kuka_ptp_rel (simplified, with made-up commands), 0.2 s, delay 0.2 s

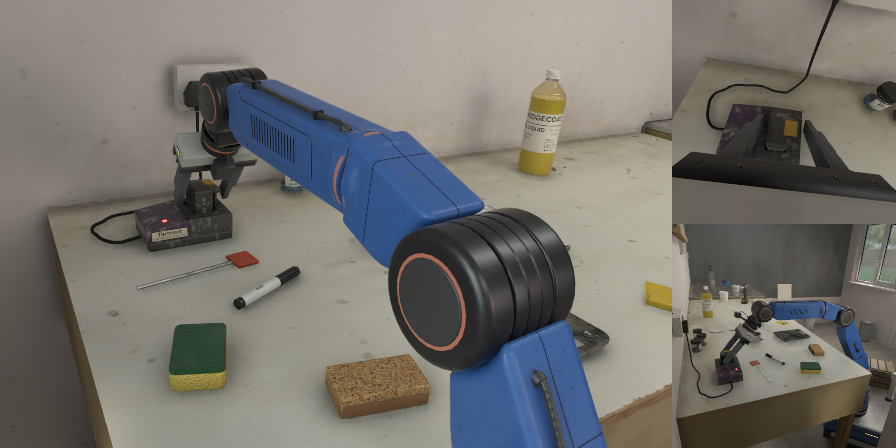R joints 41 27 61 -3 51 5, 997 -712 72, 46 -45 -76, -70 -71 0, 74. Camera 516 187 466, 22 -89 -41, -96 -27 6

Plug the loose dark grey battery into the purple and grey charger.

PTP_REL {A1 0.04, A2 -0.04, A3 -0.26, A4 0.05, A5 0.29, A6 -0.07}
GRIP(75.8)
